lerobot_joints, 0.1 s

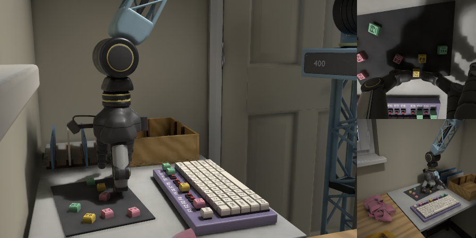R joints 12 54 2 96 -2 29 100, 744 -131 15, 0 0 -100, -32 -95 0, 17, tips 0 -21 158, 30 125 157, 0 19 160, -30 124 157. Torso joints 534. Base. Camera 1053 587 306, -53 -82 -18, -84 54 0
{"j1.pos": 12.0, "j2.pos": 54.2, "j3.pos": 1.5, "j4.pos": 96.1, "j5.pos": -2.5, "j6.pos": 29.5, "j7.pos": 99.6, "grip.pos": 11, "thumb_x.pos": 0.0, "thumb_y.pos": -21.1, "thumb_z.pos": 158.1, "index_x.pos": 30.3, "index_y.pos": 124.7, "index_z.pos": 156.9, "middle_x.pos": 0.0, "middle_y.pos": 19.2, "middle_z.pos": 159.9, "ring_x.pos": -30.3, "ring_y.pos": 124.4, "ring_z.pos": 157.2, "t1.pos": 534.5, "forward.pos": 0.0, "left.pos": 0.0, "turn_left.pos": 0.0}

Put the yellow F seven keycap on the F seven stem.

{"j1.pos": 12.0, "j2.pos": 54.3, "j3.pos": 1.5, "j4.pos": 96.1, "j5.pos": -2.5, "j6.pos": 29.4, "j7.pos": 99.6, "grip.pos": 5, "thumb_x.pos": 0.0, "thumb_y.pos": -16.7, "thumb_z.pos": 158.1, "index_x.pos": 30.3, "index_y.pos": 124.3, "index_z.pos": 157.9, "middle_x.pos": 0.0, "middle_y.pos": 14.2, "middle_z.pos": 159.9, "ring_x.pos": -30.3, "ring_y.pos": 124.6, "ring_z.pos": 157.0, "t1.pos": 534.5, "forward.pos": -0.1, "left.pos": 0.0, "turn_left.pos": 0.0}
